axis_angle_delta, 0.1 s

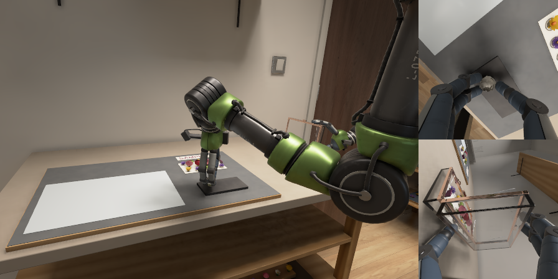R 648 -174 79, 41 91 11, 2 -13 99, 104, tips 0 -61 145, 12 60 147, -12 60 147. L 433 375 50, 0 -1 -100, 80 -60 0, 21, tips 0 20 146, 12 -19 147, -12 -16 147. Base. Camera -140 607 337, 90 -35 -28, -35 -94 4

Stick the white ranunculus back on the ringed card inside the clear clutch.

right position: 0.0 0.0 0.0; rotation: -0.72 -0.63 0.31 0.1; gripper: 8.9; thumb: 0.0 1.1 0.1; index: 0.0 -1.1 0.1; middle: 0.0 -1.1 0.2
left position: 0.6 -0.9 2.8; rotation: 0.00 0.05 -1.00 1.3; gripper: 0.5; thumb: 0.0 -0.5 -0.2; index: 0.0 0.3 -0.1; middle: 0.0 0.2 0.0
base: 0.0 0.0 0.0
